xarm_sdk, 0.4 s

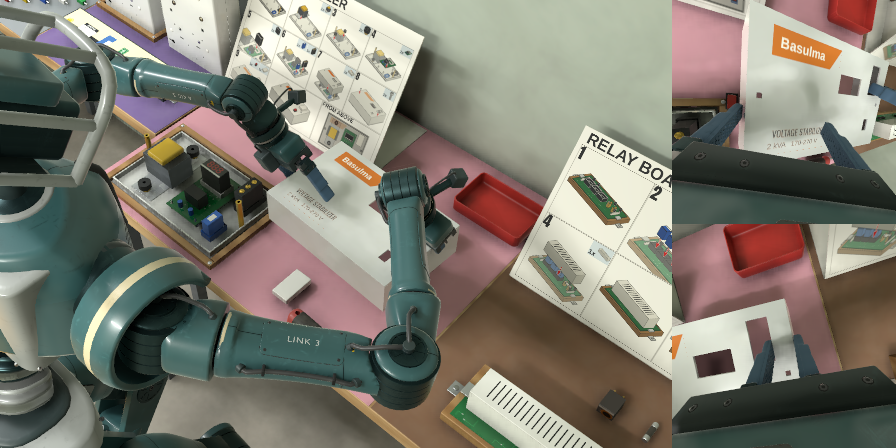R 550 -293 112, 41 -1 -91, -6 -100 -2, 27. L 499 -56 121, 25 -42 -87, -18 -91 38, 110. Base. Camera -229 -790 1214, 48 44 -76, 67 -74 0
right.set_servo_cartesian([550.2, -292.6, 111.5, -178.8, -24.2, -4.1])
right.set_gripper_position(212)
left.set_servo_cartesian([499.3, -56.3, 121.1, 156.3, -17.6, -3.7])
left.set_gripper_position(850)
base.move(0.0, 0.0, 0.0)

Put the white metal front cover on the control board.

right.set_servo_cartesian([549.9, -287.7, 157.8, -177.2, -24.2, -4.8])
right.set_gripper_position(0)
left.set_servo_cartesian([497.6, -60.1, 166.5, 155.3, -18.0, -4.1])
base.move(0.0, -0.2, 0.0)
